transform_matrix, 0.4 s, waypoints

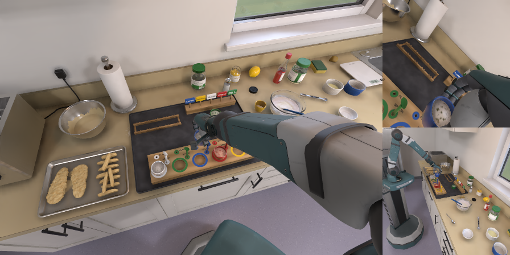R 300 425 170, 1 1 -100, 52 86 1, 50, tips 15 12 124, 24 77 125, 7 77 125. Base. Head 40 55. Camera -5 219 738, 44 37 -82, 64 -77 0
matrix: -0.855 0.518 0.006 0.300 0.518 0.855 0.007 0.425 -0.001 0.009 -1.000 0.170; gripper: 0.050; thumb: 0.015 0.012 0.124; index: 0.024 0.077 0.125; middle: 0.007 0.077 0.125
base: 0.000 0.000 0.000
head: 0.696 0.954

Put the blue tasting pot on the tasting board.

matrix: -0.860 0.511 -0.002 0.276 0.511 0.860 0.003 0.407 0.003 0.001 -1.000 0.112; gripper: 0.035; thumb: 0.016 0.023 0.123; index: 0.023 0.070 0.124; middle: 0.007 0.072 0.124
head: 0.692 0.953
